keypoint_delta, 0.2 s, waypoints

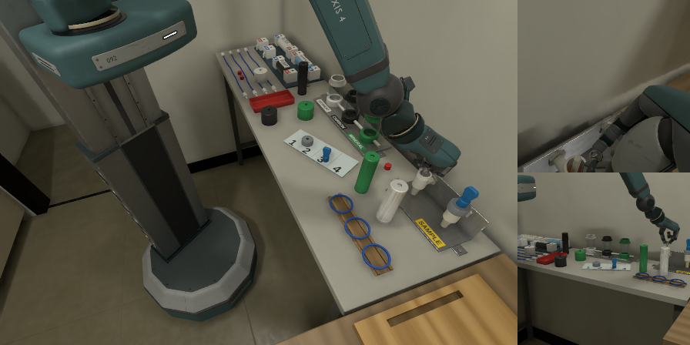R 345 441 401, 30 91 30, 70 0 -71, 4, tips 15 33 124, 16 58 126, 7 44 66. Base. Camera 576, -5 73 68, 100 7 0

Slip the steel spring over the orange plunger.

R504500504502500496496500503t501507498i501494498m500500500 B500500500
